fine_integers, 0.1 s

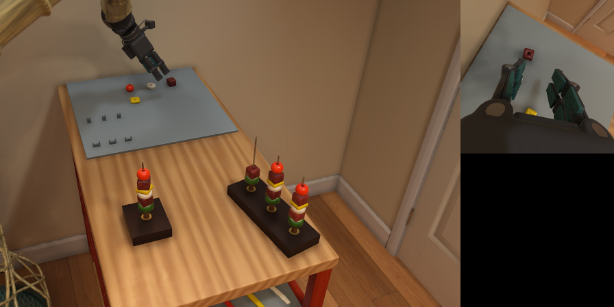R 721 312 99, 51 6 -86, 14 -99 1, 52. Base. Camera 305 -1060 803, 37 72 -59, 90 -42 5
72072,31196,9893,-29940,-2140,-8255,5166,0,0,0

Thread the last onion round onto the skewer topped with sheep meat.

72166,34704,8067,-29860,-2099,-8246,5166,0,1,-3
